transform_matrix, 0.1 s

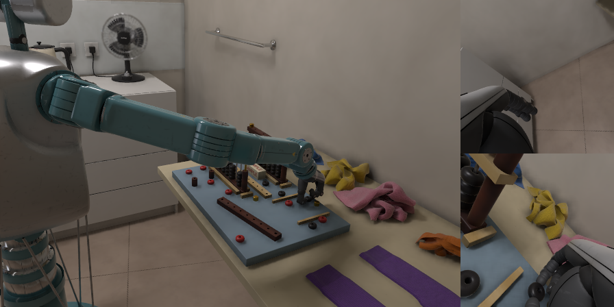R 574 -591 821, 0 1 -100, 97 -25 0, 10, tips 17 29 107, 18 64 108, 6 43 74. L 317 345 825, -14 -1 -99, -99 0 14, 96, tips 15 12 123, 21 -106 124, 4 -106 125. Base. Camera -330 -959 1385, 74 54 -40, 61 -79 4
right matrix: 0.248 0.969 -0.002 0.574 0.969 -0.248 0.007 -0.591 0.006 -0.004 -1.000 0.821; gripper: 0.010; thumb: 0.017 0.029 0.107; index: 0.018 0.064 0.108; middle: 0.006 0.043 0.074
left matrix: 0.001 -0.990 -0.139 0.317 -1.000 -0.001 -0.005 0.345 0.005 0.139 -0.990 0.825; gripper: 0.096; thumb: 0.015 0.012 0.123; index: 0.021 -0.106 0.124; middle: 0.004 -0.106 0.125
base: 0.000 0.000 0.000

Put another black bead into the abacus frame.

right matrix: 0.248 0.969 -0.002 0.574 0.969 -0.248 0.007 -0.590 0.006 -0.003 -1.000 0.839; gripper: 0.000; thumb: 0.018 0.033 0.105; index: 0.019 0.058 0.105; middle: 0.006 0.043 0.071
left matrix: 0.001 -0.990 -0.139 0.318 -1.000 -0.001 -0.005 0.345 0.005 0.139 -0.990 0.825
